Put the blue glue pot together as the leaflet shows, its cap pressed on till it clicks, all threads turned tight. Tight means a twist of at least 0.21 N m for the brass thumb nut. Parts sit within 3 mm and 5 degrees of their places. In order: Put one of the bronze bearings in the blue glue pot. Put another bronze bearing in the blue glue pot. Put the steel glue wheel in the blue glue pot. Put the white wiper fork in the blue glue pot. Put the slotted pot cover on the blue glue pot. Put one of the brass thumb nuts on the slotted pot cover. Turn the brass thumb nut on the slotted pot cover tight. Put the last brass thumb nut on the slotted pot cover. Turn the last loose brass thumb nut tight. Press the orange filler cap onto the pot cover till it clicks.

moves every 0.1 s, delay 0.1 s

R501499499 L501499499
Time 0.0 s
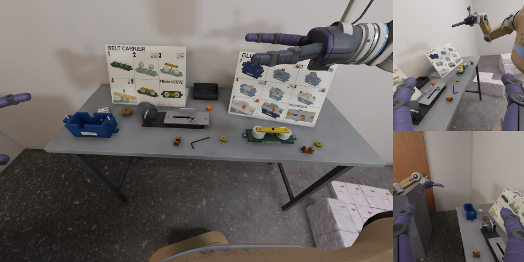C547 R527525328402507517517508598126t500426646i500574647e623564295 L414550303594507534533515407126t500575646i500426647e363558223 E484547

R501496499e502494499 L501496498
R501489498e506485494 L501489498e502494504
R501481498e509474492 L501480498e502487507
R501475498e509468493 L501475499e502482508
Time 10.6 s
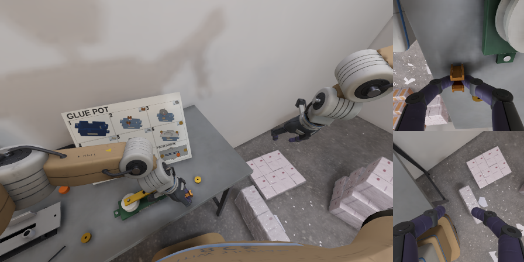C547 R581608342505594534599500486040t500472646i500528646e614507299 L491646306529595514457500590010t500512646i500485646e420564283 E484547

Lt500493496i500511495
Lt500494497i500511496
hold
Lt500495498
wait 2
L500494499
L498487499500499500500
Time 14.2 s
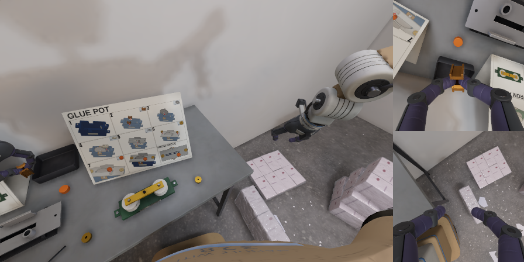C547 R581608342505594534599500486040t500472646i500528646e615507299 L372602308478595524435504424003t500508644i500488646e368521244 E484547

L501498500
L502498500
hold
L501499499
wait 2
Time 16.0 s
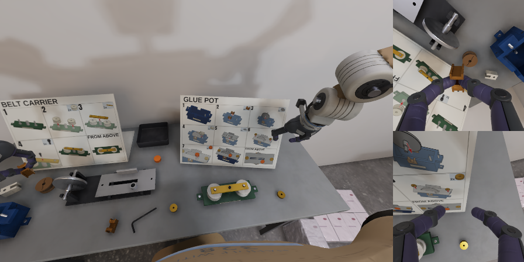C547 R582608342505594534599500486040t500472646i500528646e616507298 L373602308478595524435504424003t500508644i500488646e369521244 E484547

B506525530
B503513516
hold
hold
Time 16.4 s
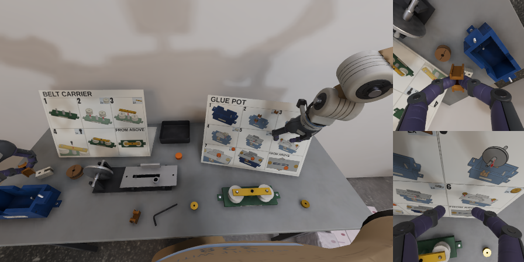C547 R582609342505594534599500486040t500472646i500528646e616507298 L373602308478595524435504424003t500508644i500488646e369521245 E484547

hold
hold
hold
hold
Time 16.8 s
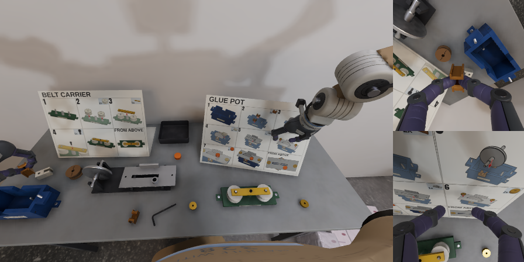C547 R581608342505594534599500486040t500472646i500528646e615507299 L372602308478595524435504424003t500508644i500488646e368522245 E484547

hold
E501500
E514502
E541506
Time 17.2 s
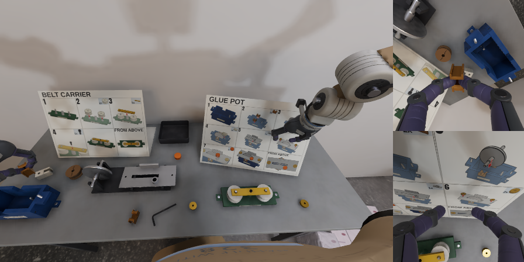C547 R582608341505594534599500485040t500472646i500528646e615507298 L373602309478595524434504425003t500508644i500488646e368521246 E485547

E575510
E603514
E617516
E610516
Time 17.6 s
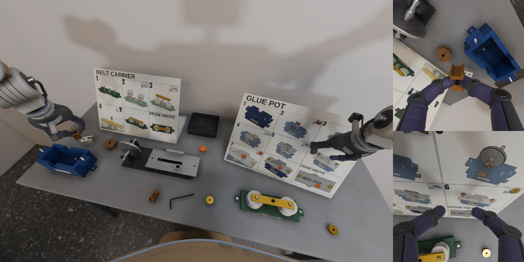C550 R616608305517594530587500450040t500472646i500528646e631506253 L409601351488595530412504453003t500508644i500488646e382521293 E506550

E584512
hold
hold
hold
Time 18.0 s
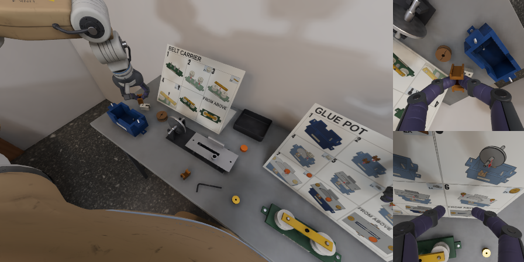C553 R631607270525594524569500428040t500472646i500528646e631505216 L446600372497595532402504480003t500508644i500488646e403520325 E522553

hold
hold
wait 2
L495502503500496500500
L488506509500490499500
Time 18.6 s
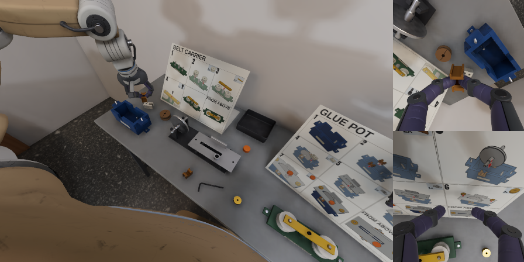C553 R631607269525594524569500427040t500472646i500528646e631505215 L446601373497595532402504480003t500508644i500488646e404520326 E523553

L478512517501481498500
L469518524501473498500
L462523528501468498500
L459527529502466498500
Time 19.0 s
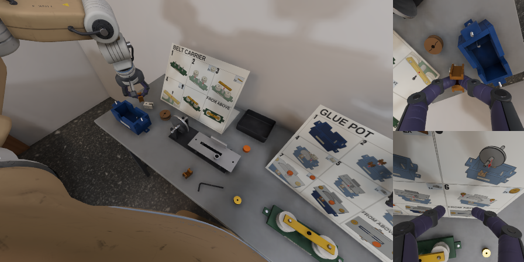C553 R631607269525594524569500427040t500472646i500528646e631505215 L436607381490595530413506452003t500508644i500488646e406525328 E523553

L464529524503471499500
L472528516503479499500
L483524508503487500500
L493516503
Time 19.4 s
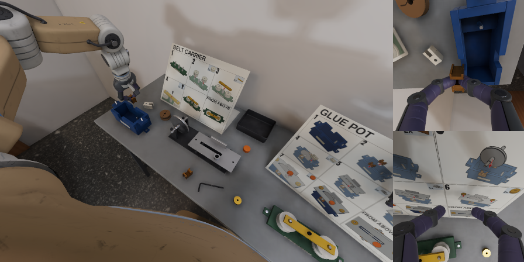C553 R631607269525594524569500427040t500472646i500528646e631505214 L422620390481594527436509423003t500508644i500488646e409533330 E523553

L499508500501498500500
hold
hold
hold
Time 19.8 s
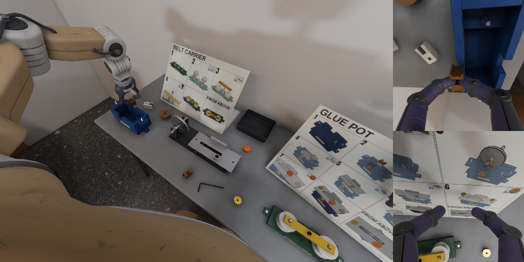C553 R631607269525594524569500427040t500472646i500528646e631505214 L422623391480594527439510421003t500508644i500488646e410535331 E523553

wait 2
L499498499
hold
L499498498
hold
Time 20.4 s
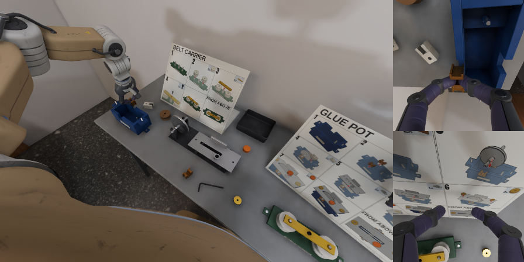C553 R631607269525594524569500427040t500472646i500528646e631505214 L421623391480594527439510421003t500508644i500488646e410535330 E523553

hold
hold
L499499499499501498500
L499500498498501497500
L499501498498500496500
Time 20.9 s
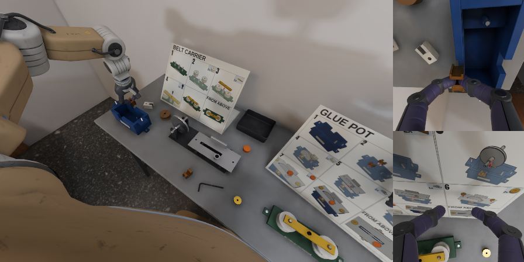C553 R631607269525594524569500427040t500472646i500528646e631505214 L421623391482595527438510422003t500508644i500488646e409535330 E523553

L499501498498500496500
hold
L500498498
hold
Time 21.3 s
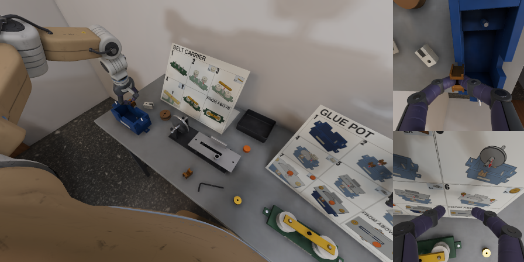C553 R631607269525594524569500427040t500472646i500528646e631505214 L421624391486596524439511422003t500508644i500488646e408535330 E523553

hold
hold
L500499498501500500500
L500500498501500501500
L500502498e505499502
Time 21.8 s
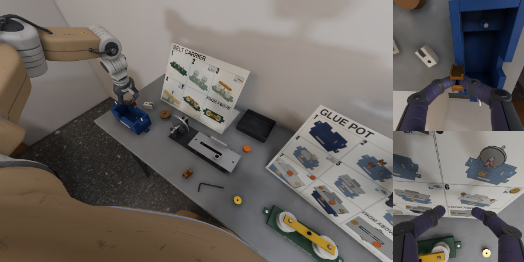C553 R631607269525594524569500427040t500472646i500528646e631505214 L421624391486596525439511422003t500508644i500488646e408535330 E523553

L500503499
L500503499
L500504498
L500504498
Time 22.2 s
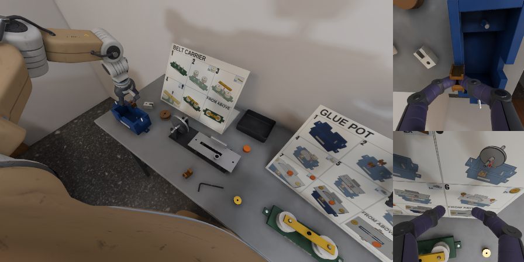C553 R631607269525594524569500427040t500472646i500528646e631505214 L421627391485596525439511422003t500508644i500488646e409536330 E523553

L500504499
L500504499
L500504498
L500503498
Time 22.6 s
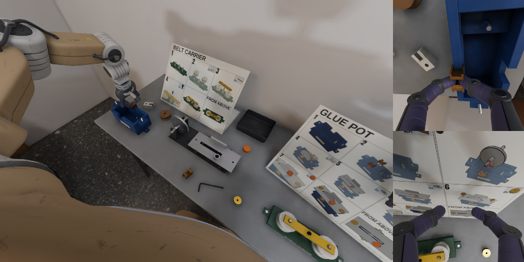C553 R631607269525594524569500427040t500472646i500528646e631505214 L421629391485596525439511422003t500508644i500488646e409537330 E523553

L500503499
L500504499
L500504498
L500504498
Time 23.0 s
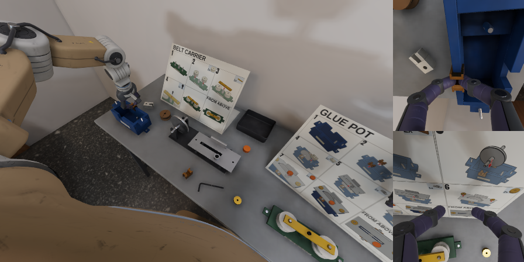C553 R631607269525594524569500427040t500472646i500528646e631505214 L421632391485596525439511422003t500508644i500488646e410539331 E523553

L500503499
L500501499
hold
hold
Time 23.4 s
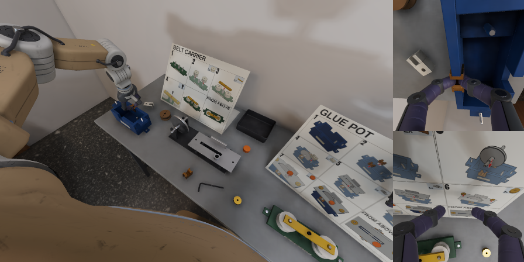C553 R631607269525594524569500427040t500472646i500528646e631505215 L421633391485596525439511422003t500508644i500488646e410539331 E523553

Lt500491496i500518491
Lt500501499i500506496
Lt500512501i500493500
Lt500516502i500487501
Lt500517503i500485502
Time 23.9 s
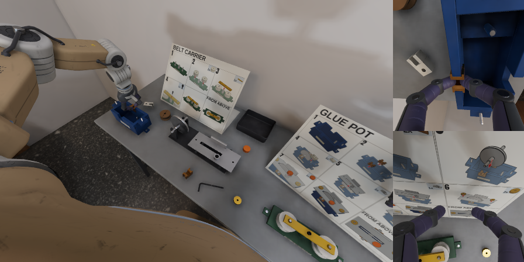C553 R631607269525594524569500427040t500472646i500528646e631505214 L421633391485596525439511422017t500517645i500484645e410539331 E523553

Lt500509501i500489501
Lt500502500i500496500
Li500501500
Li500501500
Lt500499500i500501500
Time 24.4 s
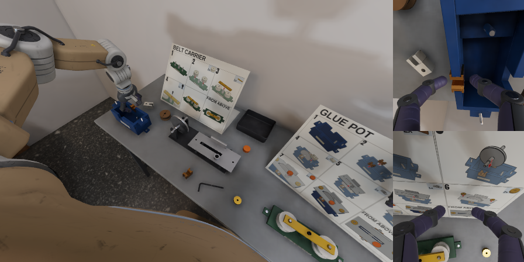C553 R631607269525594524569500427040t500472646i500528646e631505214 L421633391485596525439511422032t500525646i500476646e410539331 E523553

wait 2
L500493499
L500486498
L502475495500502500500
L506467490500504500500t500502500i500498500
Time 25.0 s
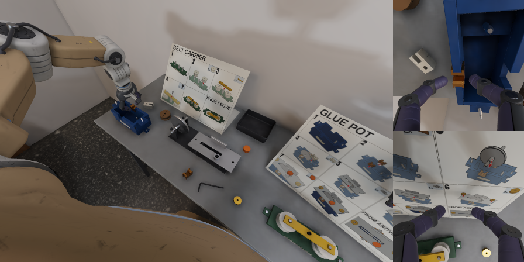C553 R631607269525594524569500427040t500472646i500528646e631505214 L422628390485596525438511422032t500524646i500476646e408537330 E523553

L515464479500508500500
L525468468500513500500e485480491
L535473457500519500500e488483492
L540480450499523501500e492488494
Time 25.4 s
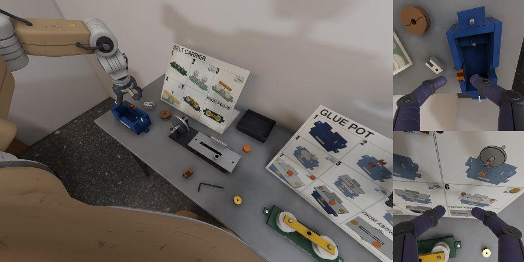C553 R631607269525594524569500427040t500472646i500528646e631505215 L432615378490595529424512436036t500526646i500474647e401528326 E523553

L542488447499527501500e499492498
L544493445498530501500
L544498446498531502500
L544501446499532502500
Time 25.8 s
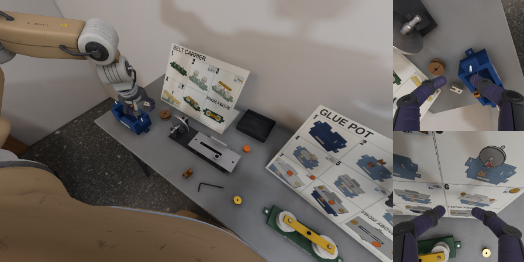C553 R631607269525594524569500427040t500472646i500528646e631505215 L450611357500595530405509471036t500526646i500474647e402526326 E523553

L544504444500534502500
L544507445500535502500e538495514
L544510446500536502500e550491514
L543514446501536503500e559497514
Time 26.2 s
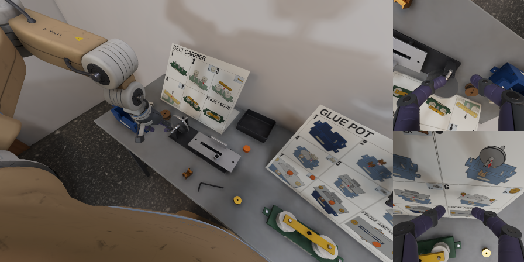C553 R631607269525594524568500427040t500472646i500528646e631505215 L469614335512595529402506521036t500526646i500474647e418523332 E523553

L542519447502535502500e565511511
L539524450502534502500
L532528458501529501500
L525530467501523501500
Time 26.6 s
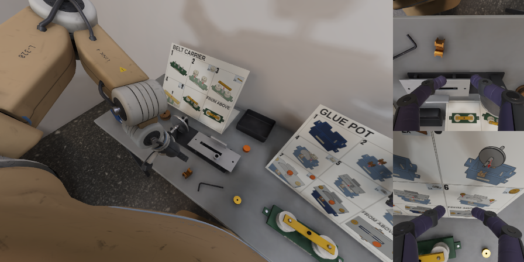C553 R631607269525594524568500427040t500472646i500528646e630505215 L486624314521595524423501564036t500526646i500474647e445531335 E523553

L515526479501514500500
L507519489501507499500
L501510495
L499502498500501500500
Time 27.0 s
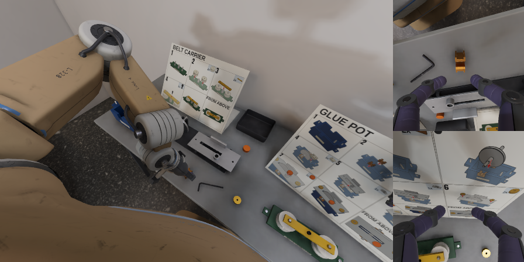C553 R631607269525594524569500427040t500472646i500528646e630505215 L491633309524595522433500574036t500526646i500474647e451541334 E523553

hold
hold
hold
hold
L498499500
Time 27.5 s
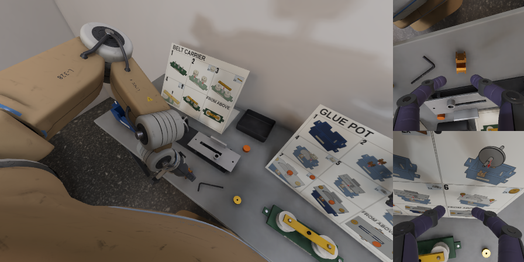C553 R631607269525594524568500427040t500472646i500528646e630505215 L491633309524595522433500575036t500526646i500474647e451541334 E523553

L497500500
hold
hold
hold
L499502500
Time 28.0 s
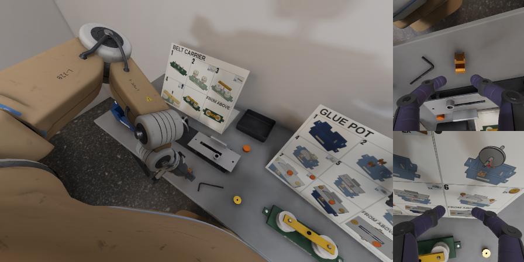C553 R631607269525594524569500427040t500472646i500528646e630505215 L490633309524595522433500574036t500526646i500474647e451541334 E523553

L498507501
L497513502
L498517503
L498518502
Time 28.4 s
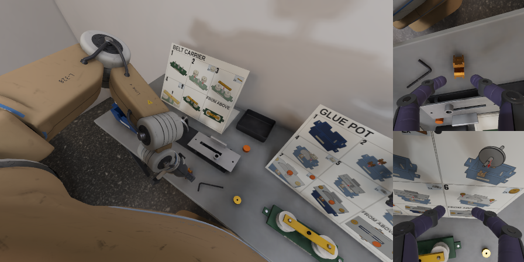C553 R631607269525594524569500427040t500472646i500528646e630505215 L490638310524595522433500574036t500526646i500474647e447546334 E523553

L498515500500500499500
L499510499
L499506499t500495500i500505500
hold
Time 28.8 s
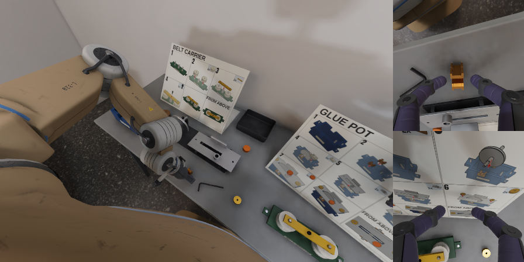C553 R631607269525594524569500427040t500472646i500528646e630505215 L490644310524595522433500574035t500526646i500474647e445551334 E523553

L499500499i500505500
L499499499t500495500i500505500
Li500505500
Lt500495500i500505500
